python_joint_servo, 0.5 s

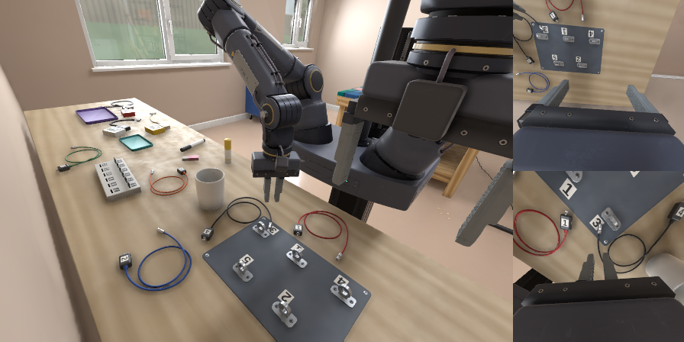R joints 3 55 39 113 -67 55 -151, 376 -27 67, 0 0 -100, 80 -60 0, 16. L joints -4 26 0 78 -21 78 9, 513 249 292, 0 0 -100, 0 100 0, 110. Torso joints 541. Base. Camera 751 281 426, -61 -60 -51, -72 69 5
right.servo_j([0.052, 0.961, 0.674, 1.978, -1.171, 0.962, -2.635])
right.gripper.move(0.016)
left.servo_j([-0.071, 0.460, 0.004, 1.357, -0.358, 1.365, 0.155])
left.gripper.move(0.110)
torso.move(0.541)
base.move(0.000, 0.000, 0.000)

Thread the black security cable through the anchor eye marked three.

right.servo_j([0.083, 1.079, 0.596, 1.991, -1.340, 0.886, -2.741])
right.gripper.move(0.000)
left.servo_j([-0.070, 0.460, 0.003, 1.359, -0.358, 1.363, 0.155])
